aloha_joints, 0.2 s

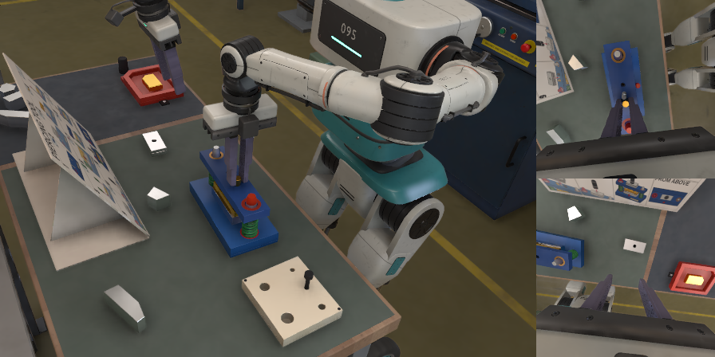R joints 123 42 -119 93 -58 92 44, 435 -239 1035, -21 0 -98, 0 -100 0, 61. L joints 106 23 -102 100 -77 83 -19, 432 64 975, 1 0 -100, -100 6 -1, 15. Torso joints 364. Base. Camera 830 757 1634, -43 -64 -64, -85 52 7
[1.856, 0.410, -1.772, 1.753, -1.336, 1.441, -0.329, 0.12, 2.142, 0.725, -2.069, 1.621, -1.014, 1.613, 0.763, 0.47, 0.364, 0.000, 0.000, 0.000]

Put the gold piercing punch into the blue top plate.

[1.844, 0.409, -1.779, 1.755, -1.350, 1.431, -0.325, 0.00, 2.142, 0.725, -2.069, 1.621, -1.014, 1.613, 0.764, 0.47, 0.364, 0.000, 0.000, 0.000]
